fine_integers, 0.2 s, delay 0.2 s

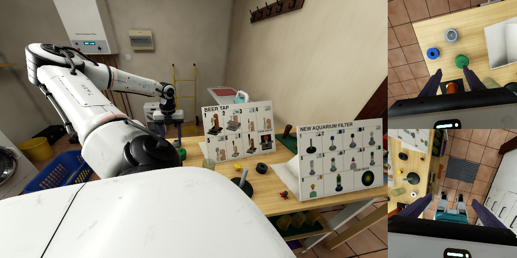R 370 41 373, 0 0 -100, 0 -100 0, 128. L 104 619 116, 1 -1 -100, 99 -16 1, 67. Base. Head 77 32. Camera 91 87 523, 20 82 -53, 97 -23 0
37042,4099,37349,-31404,6,-5,12800,10424,61937,11615,23787,20317,-27,6738,0,0,0,13355,5644

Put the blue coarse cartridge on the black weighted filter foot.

37042,4093,37348,-31415,5,-9,12800,4673,67859,7924,20816,23580,25,6738,3,-3,-3,13351,5646
